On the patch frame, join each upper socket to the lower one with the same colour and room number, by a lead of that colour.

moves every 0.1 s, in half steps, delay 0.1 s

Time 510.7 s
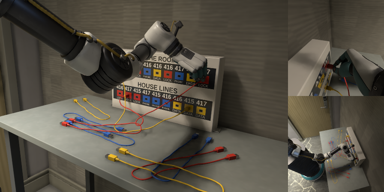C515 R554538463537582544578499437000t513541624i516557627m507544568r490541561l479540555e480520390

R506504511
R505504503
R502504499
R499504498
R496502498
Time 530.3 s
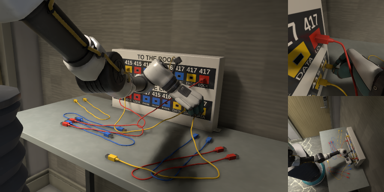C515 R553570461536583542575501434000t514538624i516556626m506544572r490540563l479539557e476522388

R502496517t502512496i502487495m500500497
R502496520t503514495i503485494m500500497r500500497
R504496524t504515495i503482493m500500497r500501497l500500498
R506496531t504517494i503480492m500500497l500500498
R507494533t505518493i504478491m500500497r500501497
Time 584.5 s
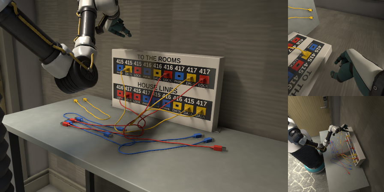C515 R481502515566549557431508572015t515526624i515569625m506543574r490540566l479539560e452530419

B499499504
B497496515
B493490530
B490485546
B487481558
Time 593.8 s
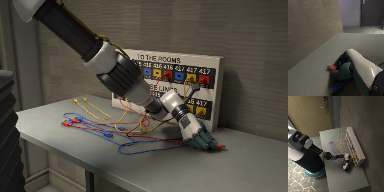C515 R562588428576562482476500403001t515534624i516557625m506544572r490540564l479539558e484526407

R495454489501506497500m500500497r500500497
R489450468505514491500t501510498i502491497m500500497l501501498
R477458449508522485500t501511497i502489496m500500497r500500497l501501498
R468466442511528481500t501512497i502488496m500500497l500501498
R456474450512534479500t502514495i502487495m500500497r500501497l500500498
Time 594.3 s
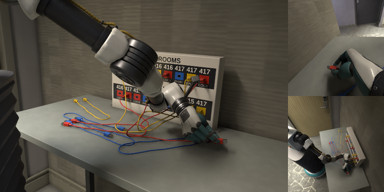C515 R560579421578558476467506406001t515534625i516557625m507544568r490540560l479540554e494517398

R449480463514536478500m500500497l500500498
R441482475514536478500t501513496m500500497r500501498l500501498
R435484485513536476500
R428486493515538475500
R424488499516538474500m500501499r500501499l500501499
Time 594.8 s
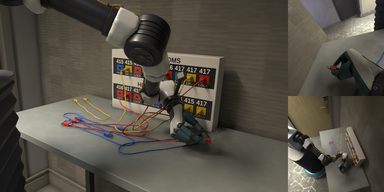C515 R546575413579545458444525421001t515534624i516556625m507544564r490541557l478541551e502503394

R420488505516538474500
R417490511518540473500
R417492518518540473500r499501499
R415492521518542473500
R414492524518542473500
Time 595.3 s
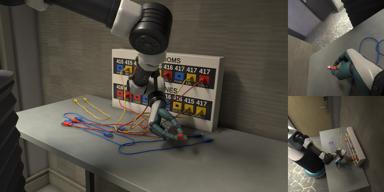C515 R526573415571536439430550448002t515534624i516556625m507545563r490542556l478542551e504496398

R413492526518542473500t502512496i502488496r500501500
R413494531520544473500t502513496i502487495
R414496533520546473500
R415496535518548473500t501513496
R418496537519550475500t501511497i502489496
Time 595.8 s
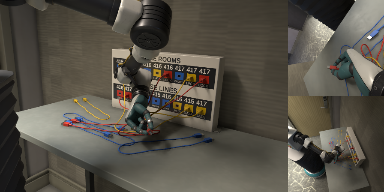C515 R504572422552533421432572485002t515534624i516556625m507545563r490543556l478542551e504494402

R419496539519550475500t500510497i501490496m500500499
R420496541517550476500t501509498i501491497
R421496543517550476500t501508498i501493498
R423496544516552477500t501506498i501494498m500500501r500500501l500499501
R426496545516552477500m500500502r500499502l501499502
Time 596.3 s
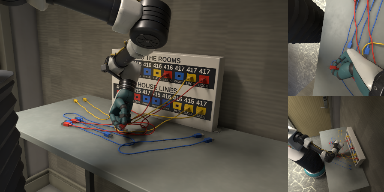C515 R483572432522538410451584523002t515534625i516557626m507545562r490543556l478542551e504493404

R426498545515552480500m500499503
R429496545515552481500i501493498
R431496546516554483500
R434496547516554483500
R436498546515554486500
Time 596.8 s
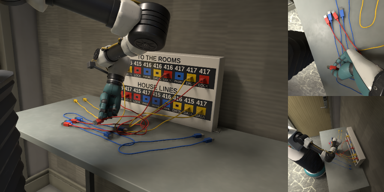C515 R464572444488549414483585550002t515533624i516557626m507544565r490542558l479541552e503495405

R438498546514554487500
R443496547514554489500
R444496549516556492500
R449498547515556495500
R452498548514556498500
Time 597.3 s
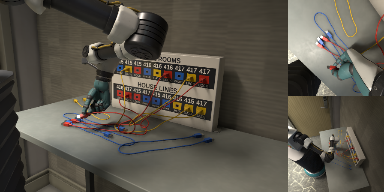C515 R448572457456562435518577561002t515533624i516557626m507544565r490542558l479541552e502501403

R455498549515556499500
R458496547516556501500
R462496545517556503500
R465496542516556506500
R465498539517554507500
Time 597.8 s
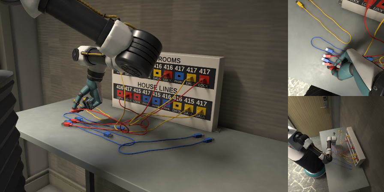C515 R437572470432568471547570554002t515533624i516557626m507544565r490542558l479541552e497512398

R468496535515550508500
R475496530513544509500t501508499i501492498l500500501
R481494525511538510500t501507499i501493498
R486494518510528506500r500500501
R492496511506516504500m500500501
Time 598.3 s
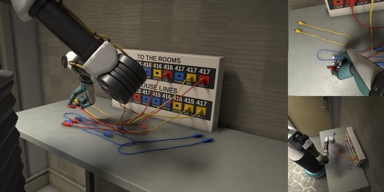C515 R431571479423563508560568541002t515533625i516557626m507544565r490542558l478541553e488526391

hold
R496498502500502500500
hold
hold
hold
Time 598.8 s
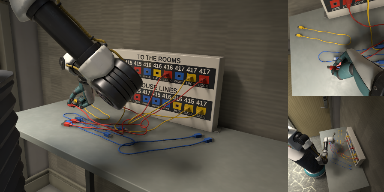C515 R430571480423562513562568539002t515533625i516557626m507544566r490542559l478541553e485529389

hold
R498500501
R498502501
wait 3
B501501496
B503505485
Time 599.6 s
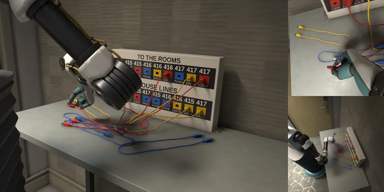C515 R430572480423562513562568539002t515533625i516557626m507544566r490542559l478541553e485529389

B507511469
R494498501 B511516453
B514520441
B516522432
B518524428
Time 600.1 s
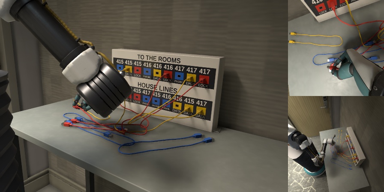C515 R438571475426562524567568530002t515533625i516557626m507544566r490542559l478541553e479530379

B518524427
B517522432
B514519440
B511515452
B507511466
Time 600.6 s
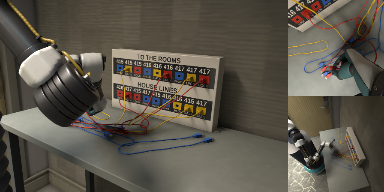C515 R448572465434562542572568513002t515533625i516557626m507544566r490542559l478541553e465529361

B504506483
hold
hold
hold
hold
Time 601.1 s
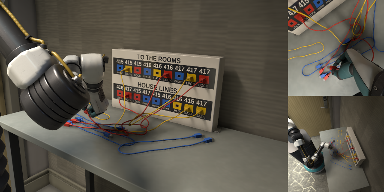C515 R450572463436562545572568509002t515533625i516557626m507544566r490542559l478541553e460529357

hold
R494496513502510507500
R494496523507522516500
R492496532509532523500
R490496538511536527500
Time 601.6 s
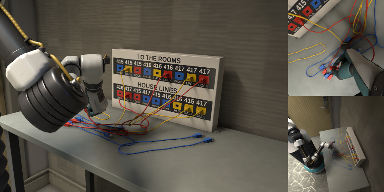C515 R449571466436556553568573505002t515533625i516557626m507544566r490542559l478541553e459531357

R489494542513540531500
R490494544515540533500
R490494544513542534500
R489494545513542534500
R489494545512540536500
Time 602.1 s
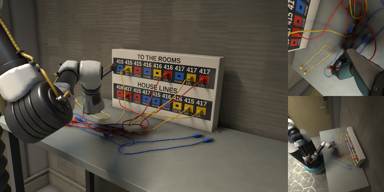C515 R448569477447531579544589494002t515533625i516557626m507544566r490542559l478541553e450538360

R492494545512538536500
R496494546515540535500
R499496546513540534500
R506498541512536530500
R512498536511530524500
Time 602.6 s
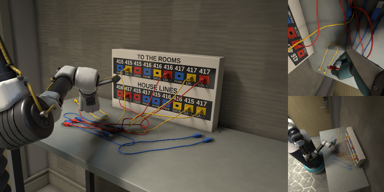C515 R448568489472508596512599495002t515533625i516557626m507544566r490542559l478541553e438546366

R517500527509522518500
R516502518506514512500
R511500512503508505500
hold
R499498502500502500500
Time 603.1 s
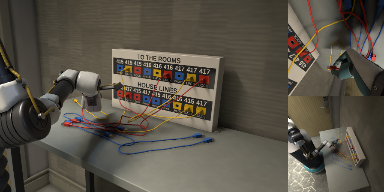C515 R452568495486500599500600500002t515533625i516557626m507544566r490542559l478541553e435548371

hold
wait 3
R500498500
hold
hold
hold
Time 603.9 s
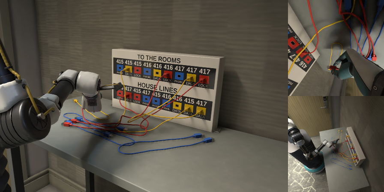C515 R452568495486500599500600500002t515533625i516557626m507544566r490542559l478541553e435548371

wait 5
R512500520
R527502540
R535502552
R534504553
R534504551
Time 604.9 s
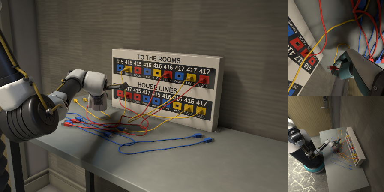C515 R458569502486500599500600500002t515533625i516557626m507544566r490542559l478541553e437548377

R530502548
R527504540t500508498i501492498
R522506533
R518506528
R515504525t501508498
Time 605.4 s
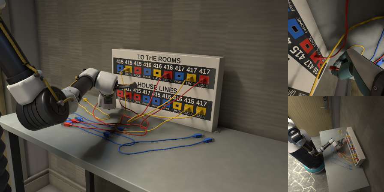C515 R466571513486500599500600500002t515533625i516557626m507544566r490542559l478541553e439546390

R509502518
R505500509
hold
hold
hold
hold
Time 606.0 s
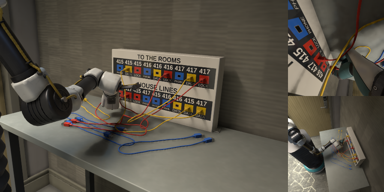C515 R468572516486500599500600500002t515533625i516557626m507544566r490542559l478541553e439545395

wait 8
R502496510497500500500
R506496521496500502500
R506496521496500502500
R504498511
R502496504
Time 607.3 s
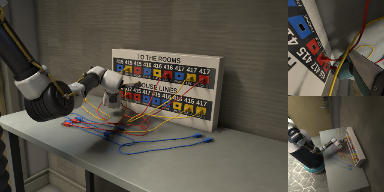C515 R469572520486502599499600498002t515533625i516557626m507544566r490542559l478541553e440544399

R502496504
R502494504497500503500
R502492504495498506500
hold
R500494503499498502500t501510498i502490497m500500499r500500499
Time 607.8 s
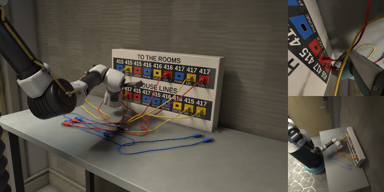C515 R470572521485504599496600495002t514534625i516557626m507544566r490542559l478541553e441543402

R499496502t501511497i502489496l500500499
Rt501512497i502487496m500501498r500501498l500500498
Rt502514496i502485495m500501498l500501498
R500494503497498503500t502513496i502486495m500501498r500501498
R505490507491496508500t502514496i503485495
